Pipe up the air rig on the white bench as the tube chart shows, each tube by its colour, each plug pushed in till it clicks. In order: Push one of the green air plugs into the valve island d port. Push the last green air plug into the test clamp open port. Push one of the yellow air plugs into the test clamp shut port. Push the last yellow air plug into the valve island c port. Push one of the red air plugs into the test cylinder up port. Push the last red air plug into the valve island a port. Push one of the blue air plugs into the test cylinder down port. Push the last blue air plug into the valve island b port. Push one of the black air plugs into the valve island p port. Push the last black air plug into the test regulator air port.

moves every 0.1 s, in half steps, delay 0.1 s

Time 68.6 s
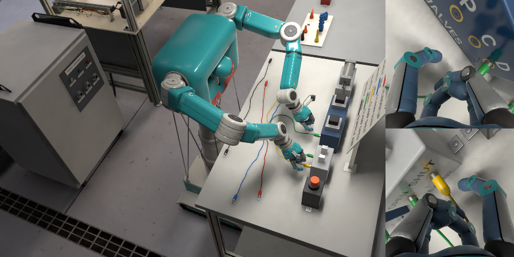C548 R562843482550584477424555534000t500516598i523500623m500484574r477500623e490750464 L582843536553584485581445477000t500484598i523500623m500515575r479500623e566763606

hold
hold
R498484501 L498484501
R496472501500502500500 L496470505500498500500e505476504
R479462502500510500500 L493462523500490500500e510468509
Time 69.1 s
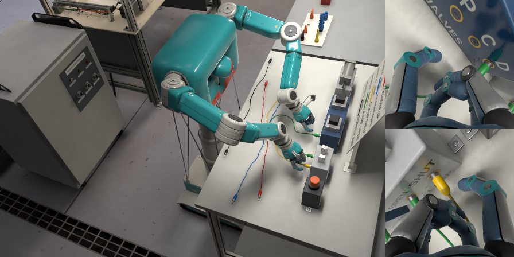C548 R561841482550584477424555534000t500516598i523500623m500484574r477500623e490748463 L581841536552584485581446477000t500484598i523500623m500515575r477500623e566760606

R459464504500518500500 L487462542500480500500
R451474502500526500500 L484474560500470500500
R455482497500532500500 L485484571500466500500
R461490490500536500500 L485492575500464500500t500492487
R464494489500536500500 L487492576500462500500
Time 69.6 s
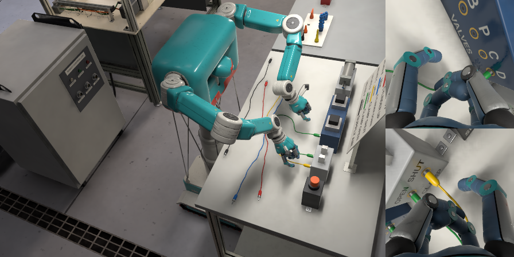C548 R551834482544584467433555550000t500516598i523500623m500484574r477500623e487744460 L578835550554584498584446497000t500484597i523500623m500515575r477500623e570756613

R468494488500536500500 L488490574500462500500
R471492485500536500500 L486490573500464500500
R471492485500536500500e503496503 L486492573500464500500
R469492486500536500500 L485494575500462500500
R468494488500534500500 L486494573500462500500
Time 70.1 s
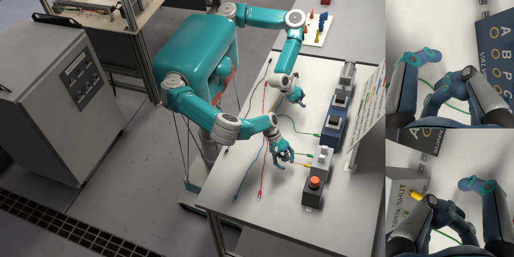C548 R543833477530584454454554570000t500516598i523500623m500484574r477500623e487744460 L575833571552584516580445526000t500484598i523500623m500515575r477500623e573756623

R464496489500534500500 L485498575501464502500
R461496490500536500500 L485498575502464501500
R461498490500536500500 L485500575500464500500
R461500490500536500500 L485500575500464500500
R460500488500536500500 L485502575500462500500
